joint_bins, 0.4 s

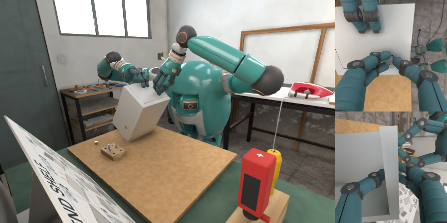R joints 90 85 -37 125 125 -49 -19, 425 -60 248, 13 85 -51, 8 50 86, 11, tips 0 -14 144, 12 14 146, -12 14 146. L joints 111 59 -42 113 -64 85 -107, 402 14 239, -5 -53 -85, -98 20 -6, 3, tips 0 11 145, 12 -8 147, -12 -11 147. Torso joints 392. Base. Camera 1002 434 391, -80 -51 -32, -54 84 -3

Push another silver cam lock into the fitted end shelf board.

128 128 128 128 128 128 128 1 128 128 128 128 128 128 128 128 128 127 127 127 129 126 127 129 0 128 128 128 128 128 128 128 128 128 128 128 128 128
